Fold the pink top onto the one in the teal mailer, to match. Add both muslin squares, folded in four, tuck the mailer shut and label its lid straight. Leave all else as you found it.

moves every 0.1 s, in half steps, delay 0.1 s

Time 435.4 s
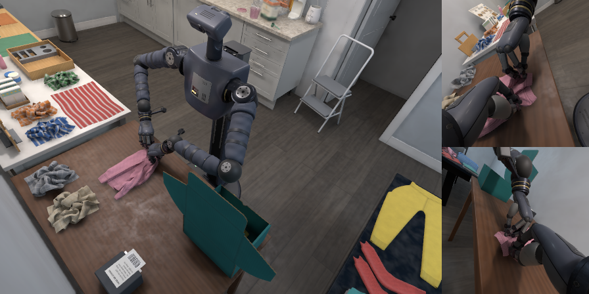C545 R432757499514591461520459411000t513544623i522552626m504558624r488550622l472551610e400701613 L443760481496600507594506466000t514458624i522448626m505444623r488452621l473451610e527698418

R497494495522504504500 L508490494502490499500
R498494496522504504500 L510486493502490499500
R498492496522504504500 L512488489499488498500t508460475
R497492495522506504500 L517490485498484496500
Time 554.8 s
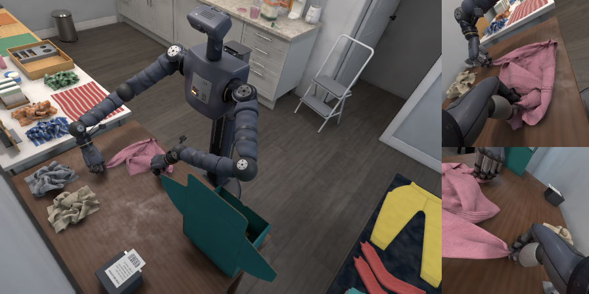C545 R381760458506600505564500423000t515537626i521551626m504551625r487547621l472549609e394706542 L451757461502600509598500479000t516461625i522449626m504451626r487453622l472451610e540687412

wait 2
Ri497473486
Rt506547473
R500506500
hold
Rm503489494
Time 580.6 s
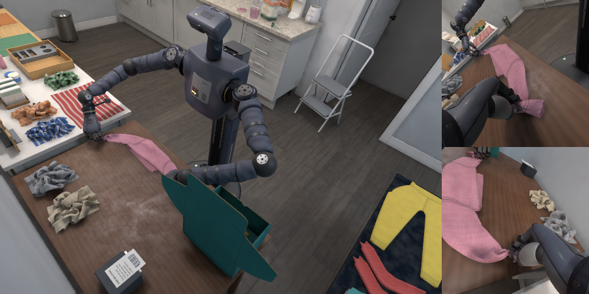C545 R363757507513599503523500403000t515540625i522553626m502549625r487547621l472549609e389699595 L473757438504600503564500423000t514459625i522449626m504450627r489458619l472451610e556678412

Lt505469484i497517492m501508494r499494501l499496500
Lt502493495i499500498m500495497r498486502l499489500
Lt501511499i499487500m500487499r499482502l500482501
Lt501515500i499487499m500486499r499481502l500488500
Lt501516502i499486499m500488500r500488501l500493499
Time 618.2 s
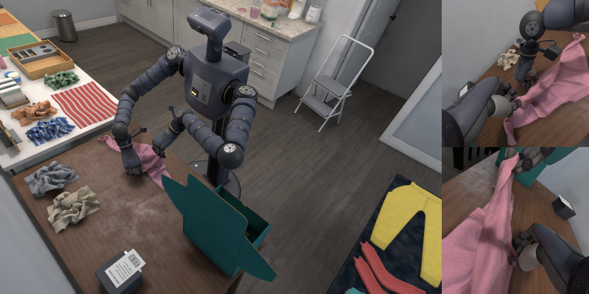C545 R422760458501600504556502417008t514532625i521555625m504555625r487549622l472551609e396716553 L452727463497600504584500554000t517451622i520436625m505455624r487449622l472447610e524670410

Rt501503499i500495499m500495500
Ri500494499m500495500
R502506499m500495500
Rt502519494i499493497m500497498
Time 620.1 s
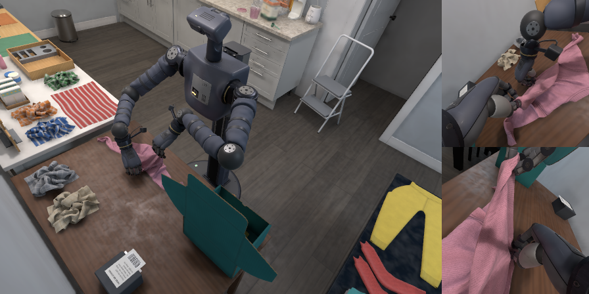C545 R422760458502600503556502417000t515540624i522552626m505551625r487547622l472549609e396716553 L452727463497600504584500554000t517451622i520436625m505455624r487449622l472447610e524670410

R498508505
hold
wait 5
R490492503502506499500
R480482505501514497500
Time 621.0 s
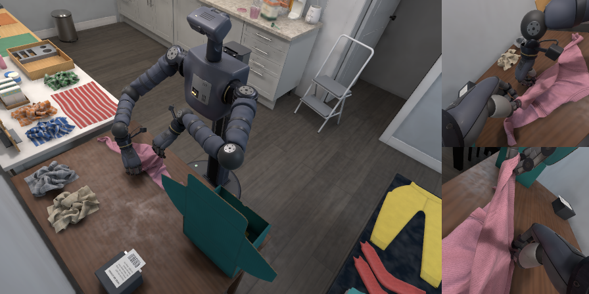C545 R422760458502600503556501417000t515540624i522552626m505551625r487547622l472549609e396716554 L452727463497600504584500554000t517451622i520436625m505455624r487449622l472447610e524670410

R478474505499516498500m500488493
R482472505499516498500
R481470503501516497500
R480472501501514497500m496487493
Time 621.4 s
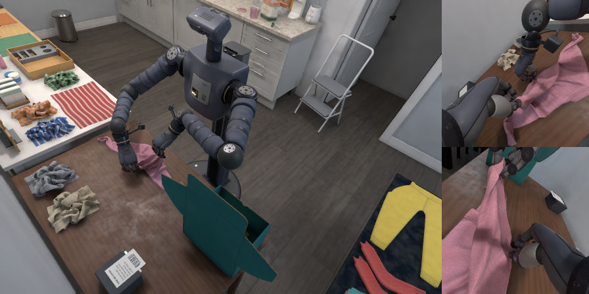C545 R418756460504600503547501412000t517540624i522552626m509552626r487547622l472549609e395715556 L452727463497600504584500554000t517451622i520436625m505455624r487449622l472447610e524670410

R487482500499508498500
R496494502500504500500
R501500502
hold
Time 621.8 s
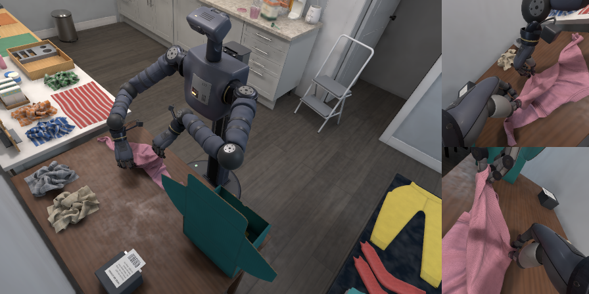C545 R415752460505600503540501408000t517540624i522552626m508552626r487547622l472549609e393714558 L452727463497600504584500554000t517451622i520436625m505455624r487449622l472447610e524670410

hold
hold
R486480512500508500500 L487490493500502500500
R471458523500514500500 L476480483500504500500
R465448529500518500500 L471476479500504500500
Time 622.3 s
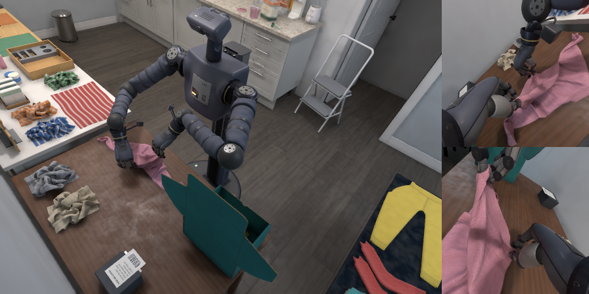C545 R415750461505600503538501408000t517540624i522552626m508552626r487547622l472549609e393713559 L451726463497600504585500553000t517451622i520436625m505455624r487449622l472447610e524669410

R465448529500518500500 L472476480500506500500
R466448526500518500500 L472476480500506500500
R466450526500518500500 L471478479500506500500
R467450528500518500500 L470478480500506500500
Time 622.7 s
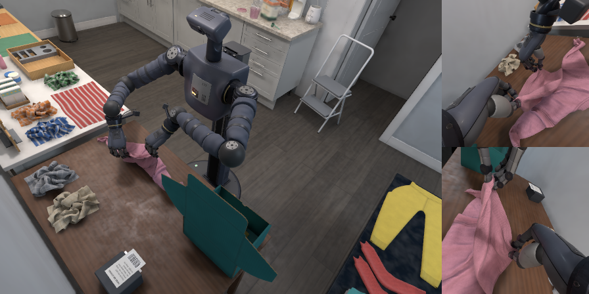C545 R406737467505600502524500403000t517540624i522552626m508552626r487547622l472549609e388707567 L444721458497600504587500550000t517451622i520436625m505455624r487449622l472447610e525665410

R467450528500518500500 L470478481500504500500
R471452523500516500500 L471480483500504500500e496480500
R476454519500514500500 L472480480500506500500
R479454517500514500500 L472482480500506500500
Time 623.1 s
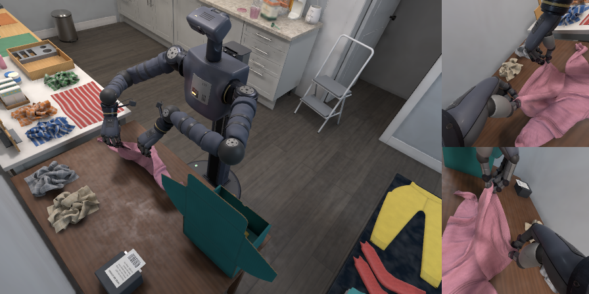C545 R399727473505600501511500401000t517540624i522552626m508552626r487547622l472549609e386702572 L438716454498600505589500546000t517451622i520436625m505455624r487449622l472447610e523661411

R479454517500514500500 L473484482501506502500
R479454517500514500500 L474482484501506502500
R478454518500514500500 L474482484500506500500
R479454517500514500500 L473482482500506500500
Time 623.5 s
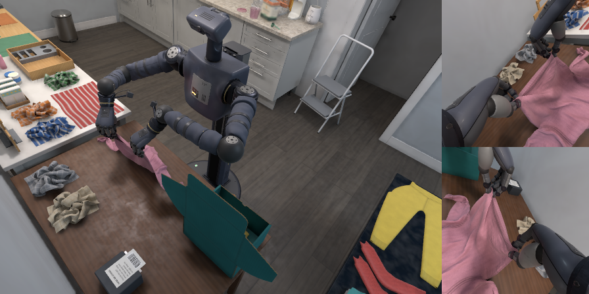C545 R395717477505600500500500400000t517540624i522552626m508552626r487547622l472549609e384698575 L432712450498600505591500542000t517451622i520436625m505455624r487449622l472447610e522660411

R479460515500512500500 L472486480
R476492497500510500500 L472508476498504501500
R472524476502508499500 L471530470498506501500
R469540466502506499500 L469542466
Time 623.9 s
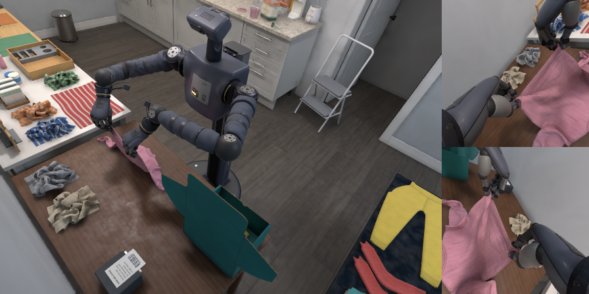C545 R390712478506600499492500400000t517540624i522552626m508552626r487547622l472549609e383696574 L426712445498600505592500538000t517451622i520436625m505455624r487449622l472447610e520661411

R469542464500504500500 L469542464500504500500
R469542466498504501500 L471542465500504500500e487516502
R471542470499506503500 L472540467500504500500
R473542469501506502500 L472540467500504500500
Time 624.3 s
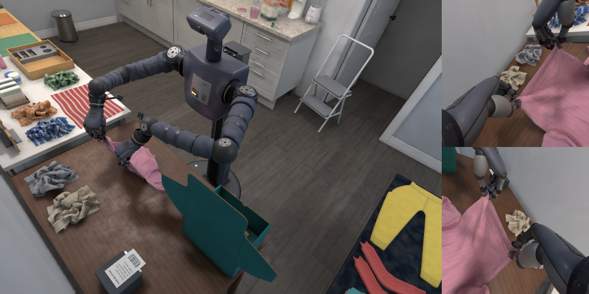C545 R383721470506600499488500401000t517540624i522552626m508552626r487547622l472549609e384700569 L419721437498600505594500535000t517451622i520436625m505455624r487449622l472447610e517666412

R471540465500506500500 L472542467500504500500
R469540466498506501500 L471542465501504502500
R470542468498506501500 L470542468499504503500
R476546474 L475544472498504501500
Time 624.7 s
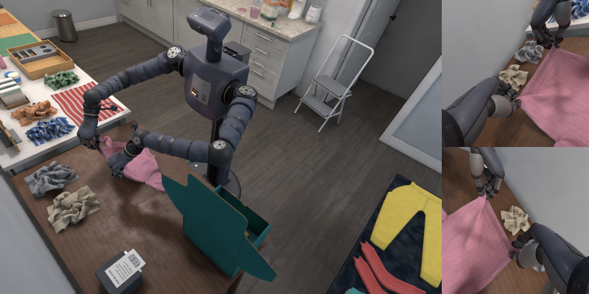C545 R377730463505600499484500401000t517540624i522552626m508552626r487547622l472549609e386703563 L413730430499600506595500532000t517451622i520436625m505455624r487449622l472447610e513671414

R480548479500504500500 L479548477
R481550480 L483550479500502500500
R481550480 L482550478e479520511
R484552481500502500500 L480552479500502500500
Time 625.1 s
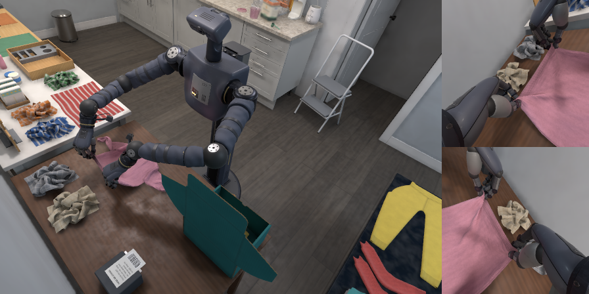C545 R372740458506600499482500402000t517540624i522552626m508552626r487547622l472549609e388706560 L408740426499600505595500530000t517451622i520436625m505455624r487449622l472447610e510676415

R484552481 L480552479
R483550479498504501500 L483552479498502501500
R482546482 L483546479499502503500
R490528489 L489528488
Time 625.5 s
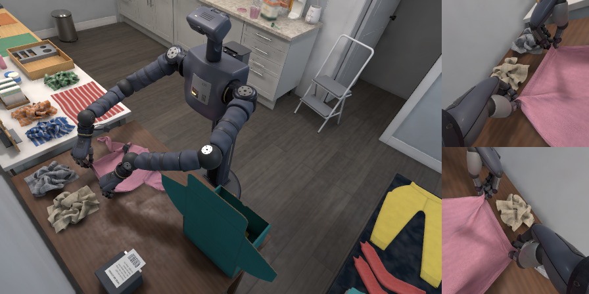C545 R368752453506600499480500402000t517540624i522552626m508552626r487547622l472549609e391709554 L404752421499600505596500528000t517451622i520436625m505455624r487449622l472447610e504683419

L498508496500502500500
R500498500 L501498502
hold
hold
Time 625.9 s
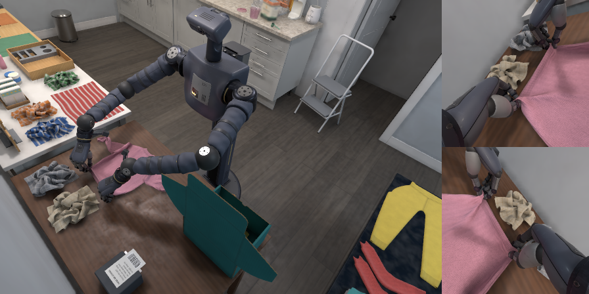C545 R367755453506600499479500402000t517540624i522552626m508552626r487547622l472549609e391710553 L403755420499600505596500527000t517451622i520436625m505455624r487449622l472447610e504684420

hold
R498514501501502502500
R496526502
R496520502
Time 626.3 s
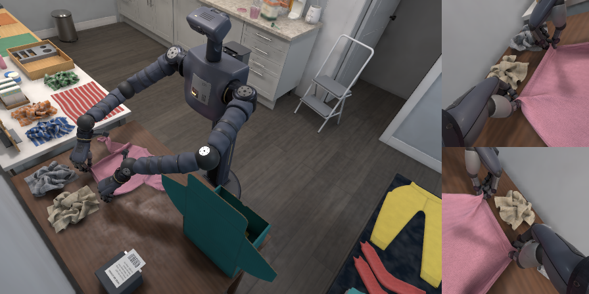C545 R367756453505600499479500402000t517540624i522552626m508552626r487547622l472549609e392710553 L403755420499600505596500527000t517451622i520436625m505455624r487449622l472447610e504684420

hold
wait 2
Rt503535481i497478489m497489494r500502500l500501500
Rt501518492i498492496m497497497r500509501l498507501
Rt499496499i499510500m497509499r500515500l499514500
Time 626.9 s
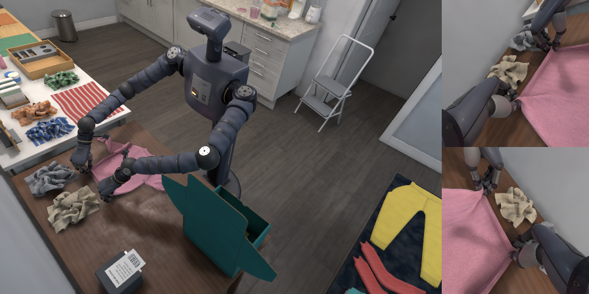C545 R367758453505600499479500402000t517540624i522552626m507552626r487548622l472550609e392711553 L403755420499600505596500527000t517451622i520436625m505455624r487449622l472447610e504684420

Rt499488501i500513500m498513500r500516500l500516500
Rt498484501i500513499m498515500
Rt499488501i500508499m499509500l501506500
Rt500496500i500502499m499503500r500502500
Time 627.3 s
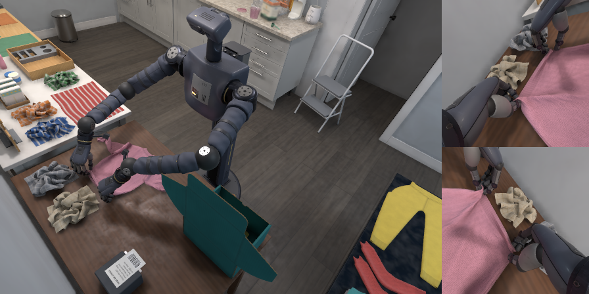C545 R366758453505600499479500402022t515529624i521566625m504566625r487565622l472566610e392711553 L403755420499600505596500527000t517451622i519436625m505455624r487449622l472447610e504684420

Ri500499500m500499500
Rt500503500i500501500m500501500r500498500l501498500
Rt500510499i500498500m500499500r500497500
Rt501517496i500494498m500497499
Rt502520493i499490497m500495498
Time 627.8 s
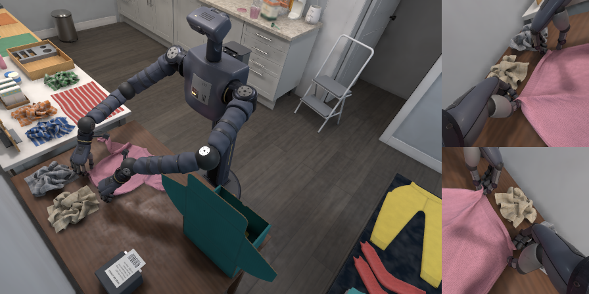C545 R366758453505600499479500402022t515530624i521567625m504567625r487564622l473566610e392711553 L403755420499600505596500527000t517451622i519436625m505455624r487449622l472447610e504684420

Rt501512496i500493498m500496499r500498500l500498500
Rt500500501i500499500m500499500
Rt499494503i500502501m500501501
Rt499493503i500502501r500498500l500498500
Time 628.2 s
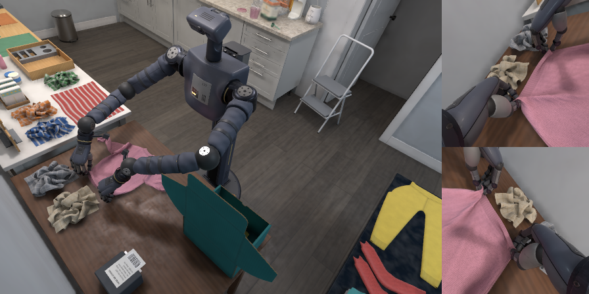C545 R366758453505600499479500402002t516544620i521560623m504563624r487562622l473564610e392711553 L403755420499600505596500527000t517451622i519436625m505455624r487449622l472447610e504684420

Rt499494502i500502501
R503492501t500495502i500502501m500501501
R504472503500496500500t500491502i500506501m500505501r500505500l499505500
R503454505500494500500t500484502i500511501m500510501r500513500l500510500e483478506
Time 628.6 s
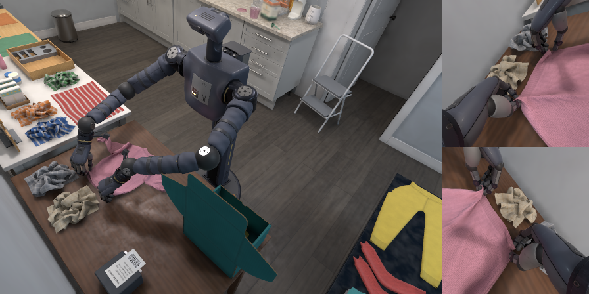C545 R367757453505600499479500402012t515537623i521563625m504564625r487560622l473562610e392710553 L403755420499600505596500527000t517451622i519436625m505455624r487449622l472447610e504684420

R501446506t500482501i500512501m500511501r501512500l499515500
R513448512500496500500m500508500r500511500l501511500
R539456528501494497500i500504500l500507499
R559462542502492499500
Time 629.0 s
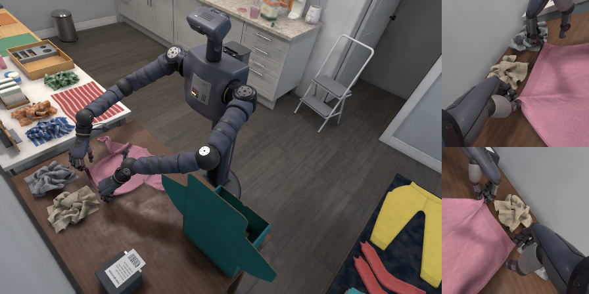C545 R369746455505600499483500402042t515519625i521575626m504576626r488575622l472577610e388706558 L403755420499600505596500527000t517451622i519436625m505455624r487449622l472447610e504684420

R566464547500492500500
R568464546500492500500
R567464544501492497500
R567464544501492497500
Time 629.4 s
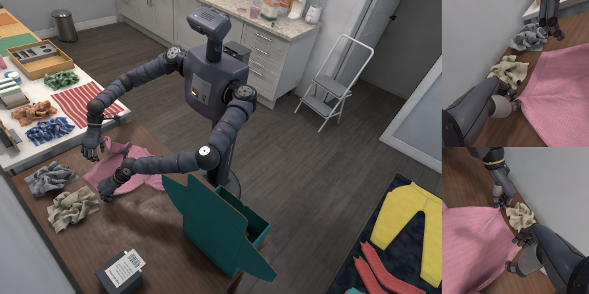C545 R383738465504600499489500401044t515518625i521576626m504576625r487576622l472579609e387706568 L403755420499600505596500527000t517451622i519436625m505455624r487449622l472447610e504684420

R568462546500492500500
R568464546500492500500
R568464546502492499500
R557470538501494497500
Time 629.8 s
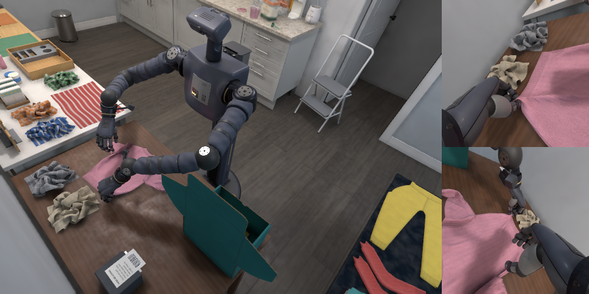C545 R398730475504600499494500400044t515518625i521576626m504576625r487576622l472579609e387704576 L403755420499600505596500527000t517451622i519436625m505455624r487449622l472447610e504684420

R530482520
hold
hold
hold
